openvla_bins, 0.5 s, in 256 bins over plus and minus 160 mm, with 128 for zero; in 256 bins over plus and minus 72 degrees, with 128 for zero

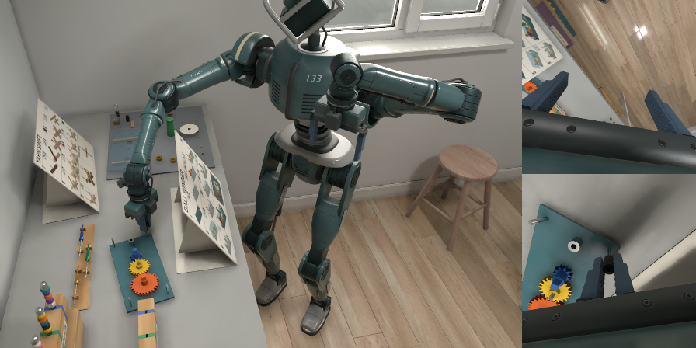R -368 164 1518, -3 78 63, 40 -57 72, 14. L 182 -66 1177, -2 78 63, 84 35 -41, 110. Base. Camera 1932, 2 -78 -63

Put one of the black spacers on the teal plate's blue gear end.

128 135 134 128 128 128 0 128 128 128 128 128 128 255 128 128 128
